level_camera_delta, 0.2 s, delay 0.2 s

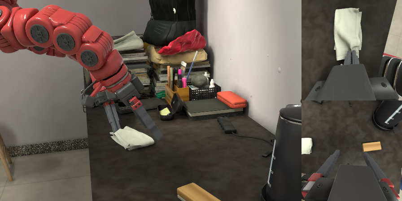R -15 318 847, 48 86 16, 32 0 -95, 79. L -142 456 1224, 28 86 -42, -84 0 -55, 3. Camera 474, -1 28 96, 100 5 0

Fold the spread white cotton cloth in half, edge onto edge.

R500500500 L495500496500500500522
